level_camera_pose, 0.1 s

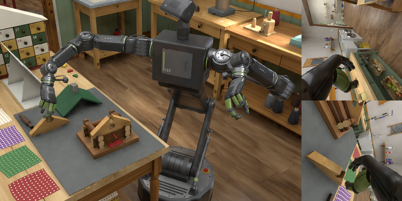R -517 934 1336, -43 85 -32, 59 0 -81, 39, tips 15 20 124, 24 73 125, 6 73 125, -10 40 66, -22 39 60. L 359 738 1062, 42 71 -57, 81 0 59, 35, tips 15 -22 124, 24 -72 126, 6 -72 125, -10 -40 66, -21 -39 59. Base. Camera 1049, 0 54 84, 100 0 0
R371733584457585468559500419039t500500500i500500500m500500500r500500500l500500500 L590685515542571443581500559035t500500500i500500500m500500500r500500500l500500500 B500500500

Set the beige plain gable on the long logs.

R370736586457585468559500419039i500501500m500501500r500500499l501500499 Lm501499500
